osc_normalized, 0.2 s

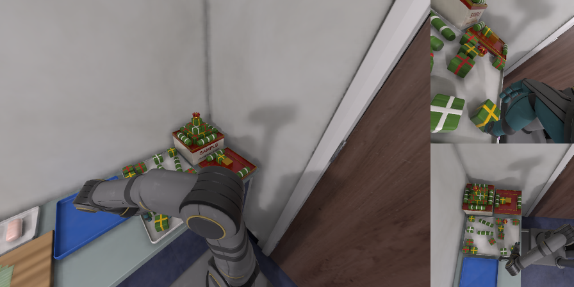R 320 92 66, 0 0 -100, -36 -93 0, 53, tips 13 7 104, 17 72 105, 3 72 106. Base. Camera 7 103 560, 62 -51 -59, -64 -77 0

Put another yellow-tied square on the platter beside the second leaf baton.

[0.001, 0.000, -0.094, 0.000, 0.000, 0.000, -0.32, 0.000, 0.000, 0.000, 0.000, 0.000, 0.000, 0.000, 0.000, 0.000, 0.000, 0.000, 0.000]
